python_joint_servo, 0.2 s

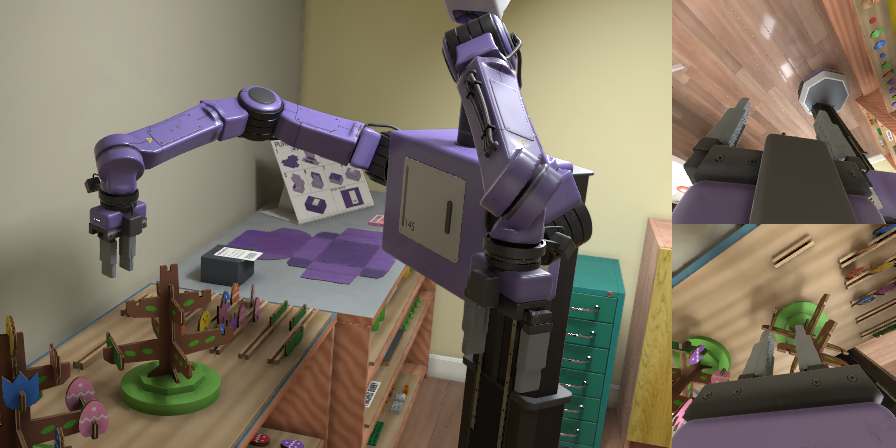R joints 111 31 57 67 78 98 58, 622 -273 1044, 0 -14 -99, -86 -51 7, 32. L joints 155 -14 -57 118 52 -75 -47, 333 484 1149, 0 0 -100, 0 -100 0, 94. Torso joints 815. Base. Camera 922 1194 1560, -44 -86 -27, -90 44 6
right.servo_j([1.934, 0.545, 0.992, 1.171, 1.368, 1.716, 1.019])
right.gripper.move(0.032)
left.servo_j([2.713, -0.243, -0.991, 2.051, 0.916, -1.305, -0.829])
left.gripper.move(0.094)
torso.move(0.815)
base.move(0.000, 0.000, 0.000)

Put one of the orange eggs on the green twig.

right.servo_j([1.931, 0.678, 0.960, 1.243, 1.372, 1.640, 0.634])
left.servo_j([2.712, -0.241, -0.992, 2.050, 0.916, -1.304, -0.830])
